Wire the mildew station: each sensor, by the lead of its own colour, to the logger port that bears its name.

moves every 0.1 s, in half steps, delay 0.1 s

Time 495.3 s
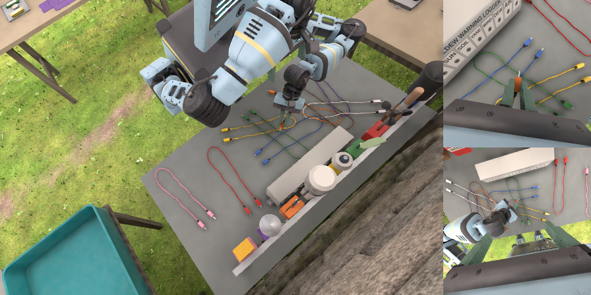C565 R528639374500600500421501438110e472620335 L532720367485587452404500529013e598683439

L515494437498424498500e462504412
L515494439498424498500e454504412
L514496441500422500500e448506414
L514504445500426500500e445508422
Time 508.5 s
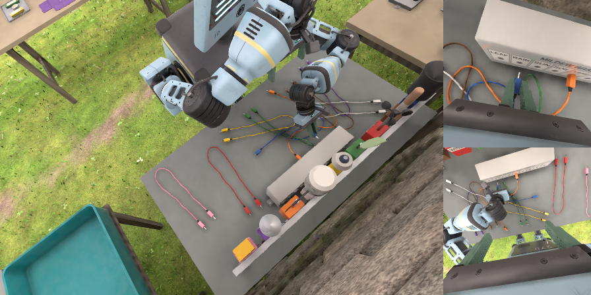C565 R528639374500600501421501438110e472620335 L565731362531586460422500437013e597690443

L515500483
L509506486
L504512494
L500516500
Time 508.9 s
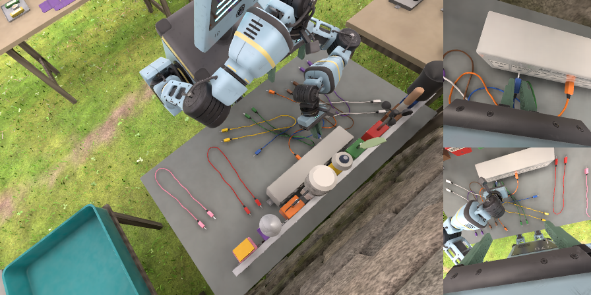C565 R528639374500600501421501438110e472620335 L568731359531586461422500437013e597690442

L502514500
L502508498
L504504494
L506502490
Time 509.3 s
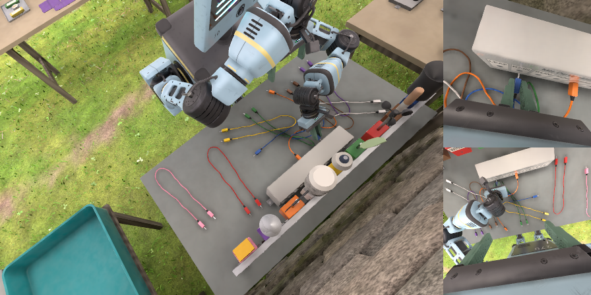C565 R528639374500600501421501438110e472620335 L568733359531586461422500437013e597691442

L510502488
L510500488
hold
hold
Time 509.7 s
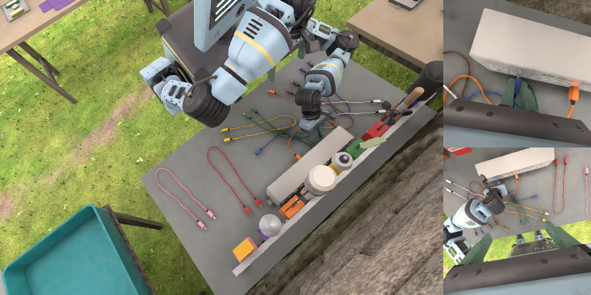C565 R528639374500600500421501438110e472620335 L570734357531587461422500437013e597691442

hold
hold
hold
L513504485
L521506475e498494490
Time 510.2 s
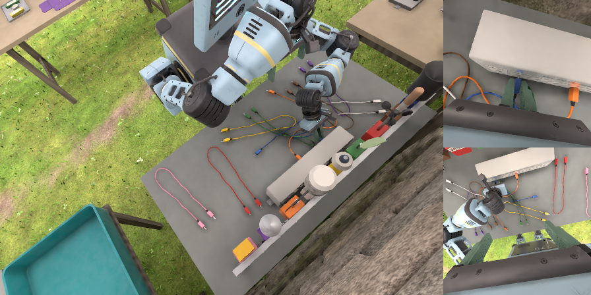C565 R528639374500600500421501438110e472620335 L570734357531587461422500437013e596691441

L519506477
hold
hold
L506502492
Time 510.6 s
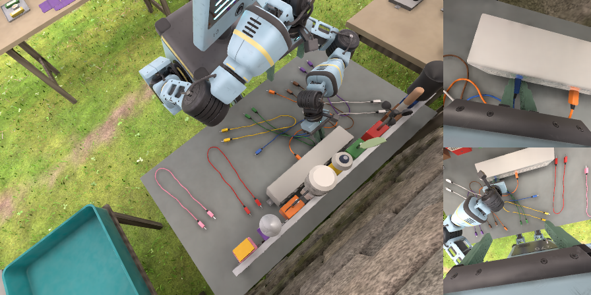C565 R528639375501600500421501438110e472620335 L571734356531587462422500438013e596690441

L500500500
L498498502
hold
hold
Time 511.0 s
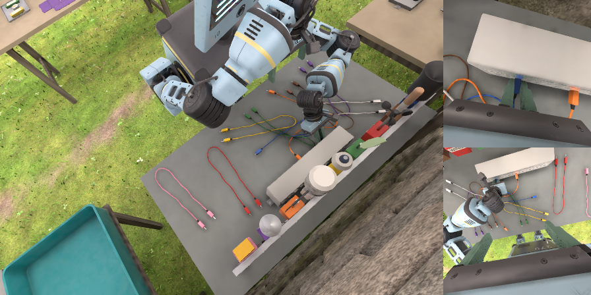C565 R528639374500600501421501438110e472620334 L571734356531587461422500437013e597691441

R483516483496498498460e469494479 L498498500500500500513
R464536460494498496460e438486459 L498494502
R444552440492498496460e406482446 L490474512
R433560429492496494460e398498440 L479452523500504500500
